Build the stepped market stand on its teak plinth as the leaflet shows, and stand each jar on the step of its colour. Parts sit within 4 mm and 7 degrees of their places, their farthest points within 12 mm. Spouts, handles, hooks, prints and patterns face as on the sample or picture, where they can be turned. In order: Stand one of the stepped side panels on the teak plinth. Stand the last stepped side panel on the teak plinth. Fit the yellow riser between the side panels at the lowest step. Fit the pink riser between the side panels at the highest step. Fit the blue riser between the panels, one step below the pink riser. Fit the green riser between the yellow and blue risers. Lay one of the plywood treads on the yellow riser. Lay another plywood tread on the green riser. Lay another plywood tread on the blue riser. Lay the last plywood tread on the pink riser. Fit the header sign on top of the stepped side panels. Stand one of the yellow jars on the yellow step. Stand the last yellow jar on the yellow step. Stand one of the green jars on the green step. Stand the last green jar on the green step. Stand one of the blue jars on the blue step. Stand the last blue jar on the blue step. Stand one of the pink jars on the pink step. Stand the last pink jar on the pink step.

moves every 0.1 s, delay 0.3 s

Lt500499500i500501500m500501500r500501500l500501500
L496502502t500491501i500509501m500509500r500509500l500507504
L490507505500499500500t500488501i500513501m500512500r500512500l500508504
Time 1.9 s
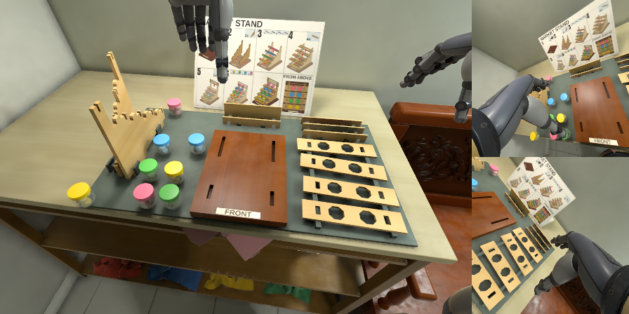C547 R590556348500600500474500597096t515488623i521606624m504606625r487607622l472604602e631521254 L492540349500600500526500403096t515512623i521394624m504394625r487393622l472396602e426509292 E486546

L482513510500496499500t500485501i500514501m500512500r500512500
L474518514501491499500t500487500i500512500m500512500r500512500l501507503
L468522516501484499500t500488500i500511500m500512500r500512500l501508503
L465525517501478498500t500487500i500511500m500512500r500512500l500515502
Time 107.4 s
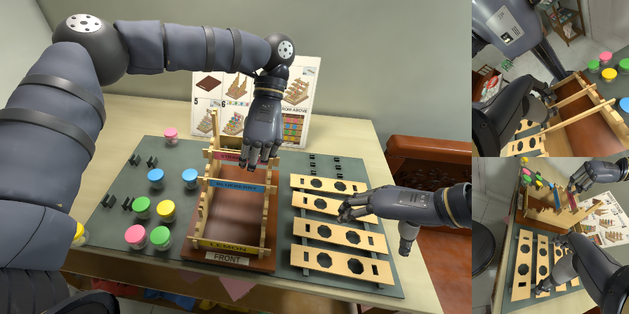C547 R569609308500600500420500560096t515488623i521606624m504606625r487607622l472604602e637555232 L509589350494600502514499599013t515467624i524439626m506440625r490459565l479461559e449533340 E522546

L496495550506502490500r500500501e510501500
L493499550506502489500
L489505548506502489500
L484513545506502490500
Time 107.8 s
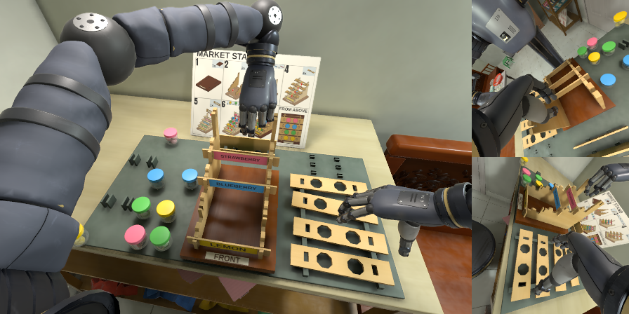C547 R569609307500600500420500560096t515488623i521606624m504606625r487607622l472604602e637555232 L509586368507599508515491598013t515467624i524439626m506440625r490460566l479461560e453534340 E522546

L482522535507502491500
L482530524506502491500
L485539513506502491500
L491547505506501491500
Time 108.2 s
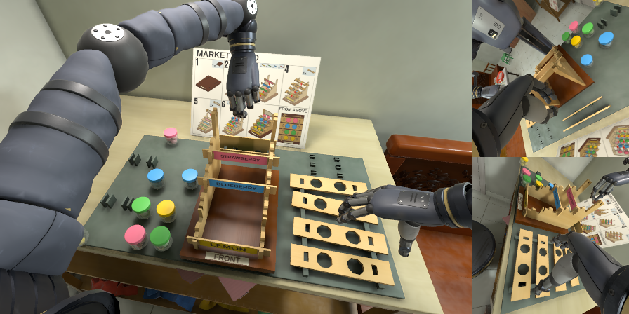C547 R568609307500600500420500560096t515488623i521606624m504606625r487607622l472604602e637555232 L503590387522596516516481597013t515467624i524439626m506440625r490460566l479461560e454539341 E522546

L495550501505501491500
L498550500504501492500
L499544499503501495500
L500536499
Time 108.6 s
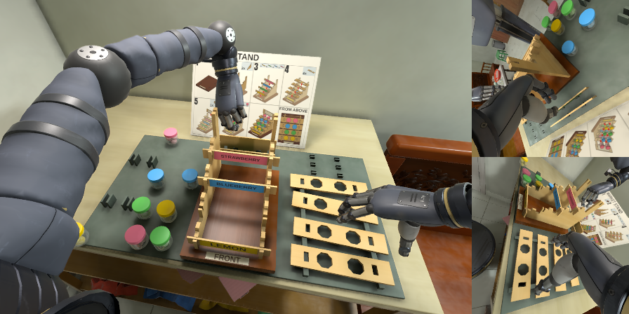C547 R569609308500600500420500560096t515488623i521606624m504606625r487607622l472604602e638555232 L499609391535591523515471595013t515467624i524439626m506440625r490460566l479461560e444547342 E522546

L500527499501500499500
L500520499
L500511500
L500504500
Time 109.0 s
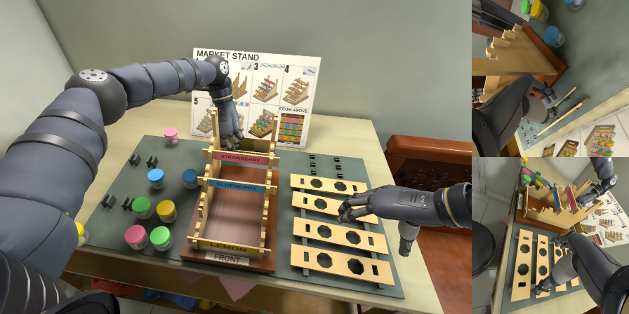C547 R569609307500600500420500560096t515488623i521606624m504606625r487607622l472604602e637555232 L499625391540588525514467594013t515467624i524439626m506440625r490460566l479461560e441556341 E522546

hold
L500500500
hold
L500503500499500500500
L500506501498501500500
L501509501498501500500
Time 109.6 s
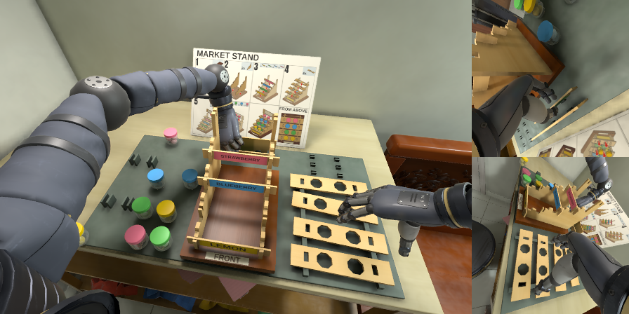C547 R569609308500600500420500560096t515488623i521606624m504606625r487607622l472604602e637555232 L499628391540588525514467593013t515467624i524439626m506440625r490460566l479461560e442557342 E522546

L501511500
L500510500
L499507500
L500504500
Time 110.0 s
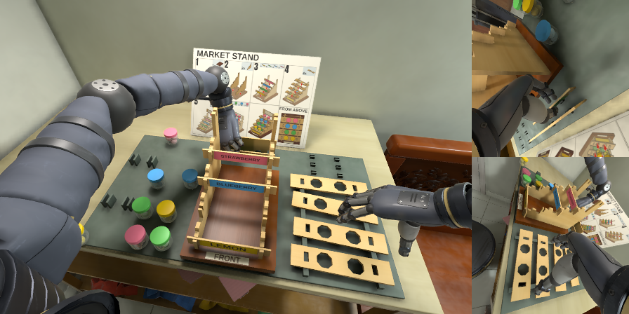C547 R568609307500600500420500560096t515488623i521606624m504606625r487607622l472604602e637555232 L499632391540589523515469594013t515467624i524439626m506440625r490460566l479461560e444560342 E522546

L500502500
Li500500499
hold
Lt500499501i500501500m500501501
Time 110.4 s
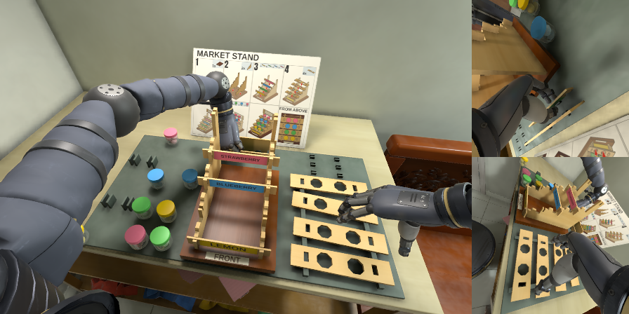C547 R569609308500600500420500560096t515488623i521606624m504606625r487607622l472604602e637555232 L499634391540589523515469594013t515467624i524439626m506440625r490460566l479461560e445561342 E522546

L500501500t500496500i500499500m500504500
L500502500t500495500m500505500
L500502500500499500500t500494500m500505500
Lm500505500
Lt499495500i500499500m500505500
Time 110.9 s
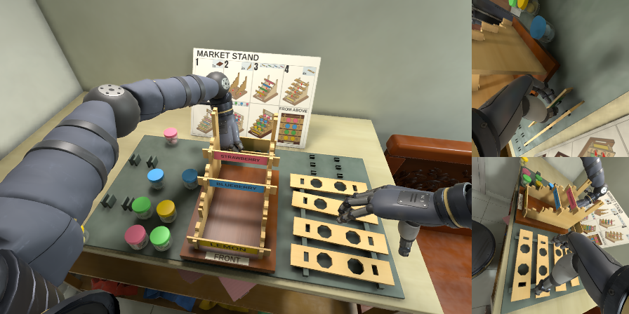C547 R569609308500600500420500560096t515488623i521606624m504606625r487607622l472604602e637555232 L499634391540589523515469594008t516464624i524439625m506443625r490460566l479461560e445561342 E522546

Lt500496498i499501500m500501499
Lt501490496i499504499m499503497r500500497l500500498
Lt501486494i499507498m499506496
Lm499508496r500500497l501500497
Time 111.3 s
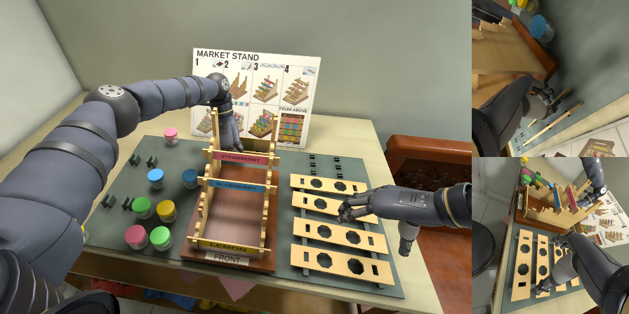C547 R569609308500600500420500560096t515488623i521606624m504606625r487607622l472604602e637555232 L499635391540589523514469594005t515461625i524438625m507445626r490460566l479461560e445561342 E522546

L500491500t501489496r500500497
L500480500r500500497l501499497e496487501
L500469500i500502500r500500497e494481501
L500463500m500508496r500500497l500500498e495478501
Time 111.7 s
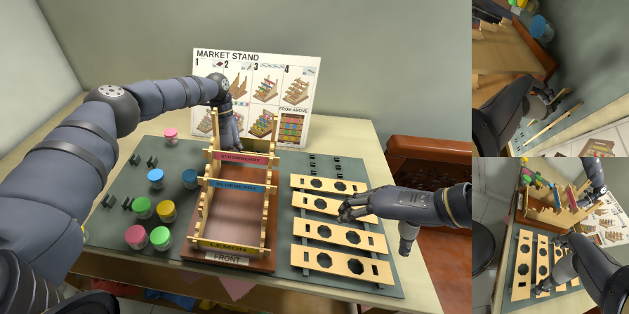C547 R569609307500600500420500560096t515488623i521606624m504606625r487607622l472604602e637555232 L499634391540589523514469594001t515459624i523442624m506445625r490460562l479461557e445561341 E522546

L500455500i499503499r500499497l500500498
L500446500
L500441500r500499498l500499498
L500438501500501500500
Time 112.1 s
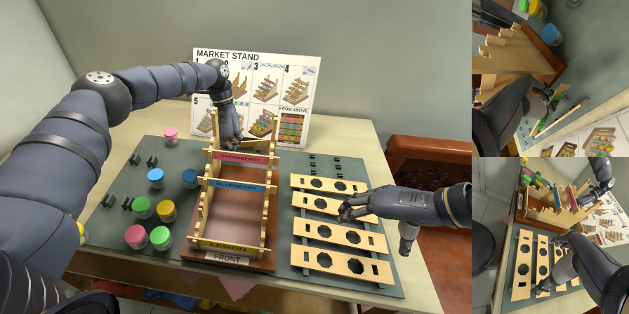C547 R569609308500600500420500560096t515488623i521606624m504606625r487607622l472604602e637555232 L499621391540589523514469594000t516458623i524441625m506446625r490460559l479460554e442552342 E522546

L500439501500506501500
L500442501500512502500t500490496i500504499r499499499l500499499
L500449501501519503500
L501457500501525504500
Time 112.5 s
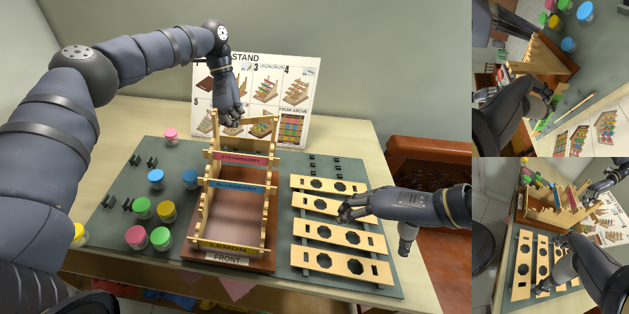C547 R569609308500600500420500560096t515488623i521606624m504606625r487607622l472604602e637555232 L499595392540589523515469594000t516458623i523441625m506446625r490459557l479459552e443540341 E522546

L501465497502527504500e533473492
L500473490502528503500e519467489
L499481482503529503500e501468489
L499492475503531503500e487474491
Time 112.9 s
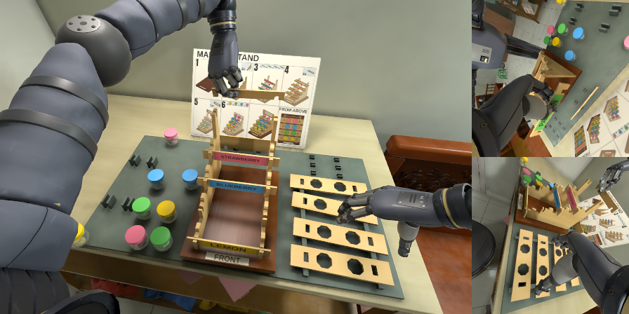C547 R568609307500600500420500560096t515488623i521606624m504606625r487607622l472604602e637555232 L499573391542590510549469582000t516458623i523441625m506446625r490458556l478458551e455530339 E522546

L499501471502533503500e481481492
L500507470502534503500e481486494
L502509471502534502500e483489494
L504509471502534502500
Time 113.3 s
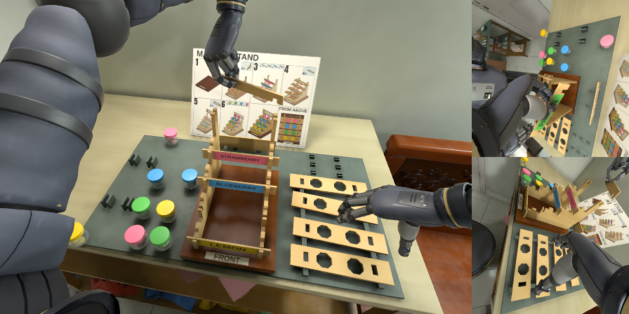C547 R568609308500600500420500560096t515488623i521606624m504606625r487607622l472604602e637555232 L499568382539592497577469555000t516458623i523441625m506446625r490458556l478458551e452518335 E522546

L504509471501534502500t499490497r500499499
L504509471501533503500
L505509471500533503500
L506509471500534503500
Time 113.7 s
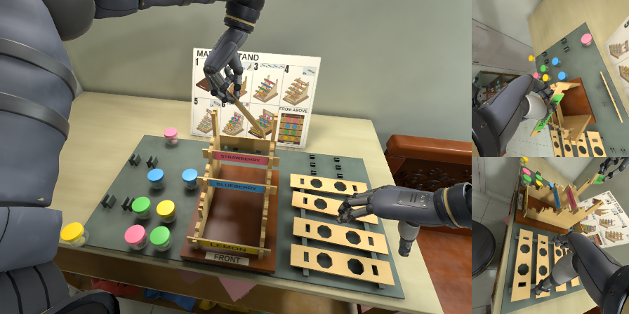C547 R569609308500600500420500560096t515488623i521606624m504606625r487607622l472604602e637555232 L500572369530593482595471509000t516458623i523441625m506446625r490458556l478458551e445514332 E522546

L506509471500534504500e500493496
L507509470501533505500e503492496
L508509469501533506500e505493497
L508509469501533506500e506494497
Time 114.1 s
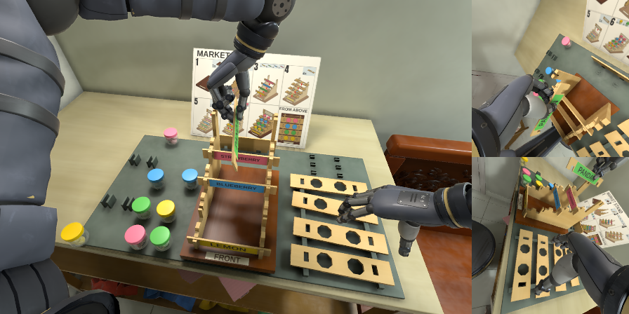C547 R569609307500600500420500560096t515488623i521606624m504606625r487607622l472604602e637555232 L501576356513595471589475461000t516458624i523441625m506446625r490457556l478458551e444512331 E522546

L508510469502533506500e508495497
L509512468503533506500e511495497
L509514468503533506500e514495498
L509518469504533506500
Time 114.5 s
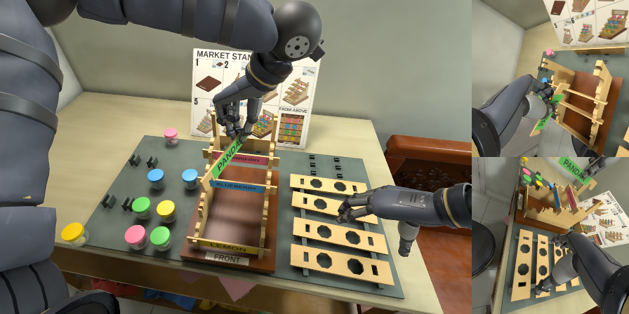C547 R568609308500600500420500560096t515488623i521606624m504606625r487607622l472604602e637555232 L504580343490595472560483422000t516458624i523441625m506446625r490457556l478458551e447509330 E522546

L508524471505531505500
L507531474506529505500
L505536480505524504500
L503538488503516502500
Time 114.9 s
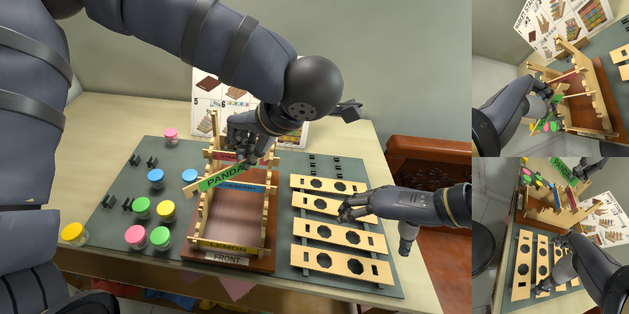C547 R568609308500600500420500560096t515488623i521606624m504606625r487607622l472604602e637555232 L507587330471595488517492402000t516458624i523441625m506446625r490457556l478458551e454508329 E522546

L501534495502508500500
L500526498501503500500
L500516499t498491496m499508496e506514506
hold
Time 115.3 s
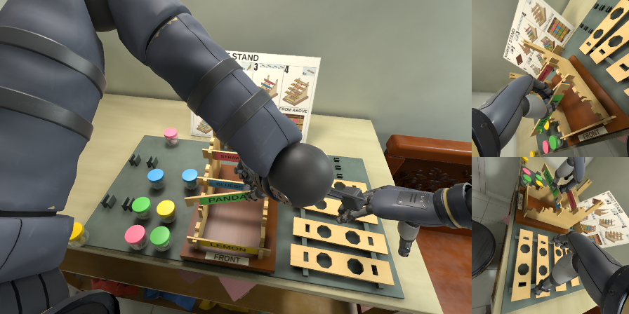C547 R568609308500600500420500560096t515488623i521606624m504606625r487607622l472604602e637555232 L509604323465593504485499401000t516458624i523441625m506446625r490457556l478458551e465515332 E522546

L500501500
hold
hold
L499500500499503500500
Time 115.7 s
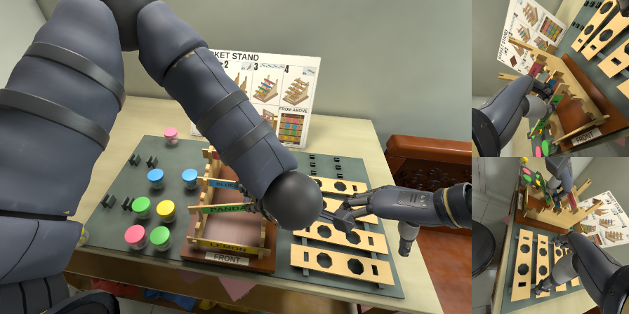C547 R568609307500600500420500560096t515488623i521606624m504606625r487607622l472604602e637555232 L509608323464593505485499401000t515458623i523441625m506446625r490457556l478458551e466518333 E522546

L499500499499506500500
L499501499499507501500
L500501499499508501500
L500501498499508501500
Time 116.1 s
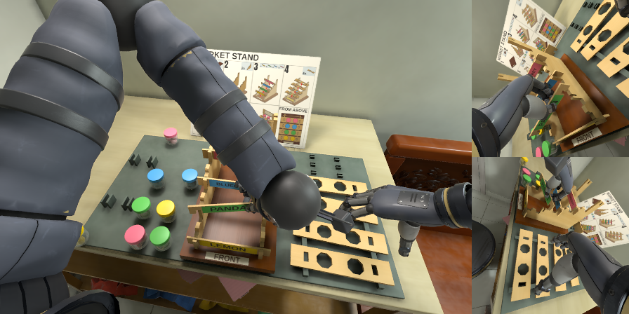C547 R569609308500600500420500560096t515488623i521606624m504606625r487607622l472604602e637555232 L509608323465593506479498402000t515458623i523441625m506446625r490457556l478458551e465518333 E522546

L499501498499508500500
L499501499498508500500
L499501499499507501500
hold
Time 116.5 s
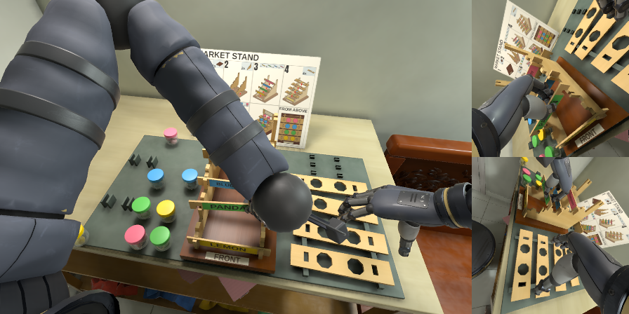C547 R568609308500600500420500560096t515488623i521606624m504606625r487607622l472604602e637555232 L509609322465593509468496405000t515458623i523441625m506446625r490457556l478458551e463518333 E522546

L500500500500501500500
hold
hold
L500502500
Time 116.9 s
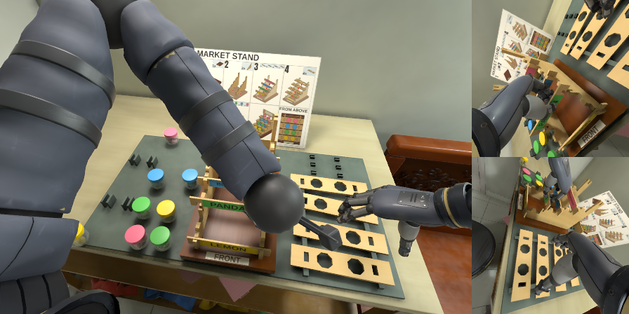C547 R568609308500600500420500560096t515488623i521606624m504606625r487607622l472604602e637555232 L508609322464593510463496407000t515458623i523441625m506446625r490457556l478458551e462518334 E522546

L501505500
L501507500
L500508500
L500508500
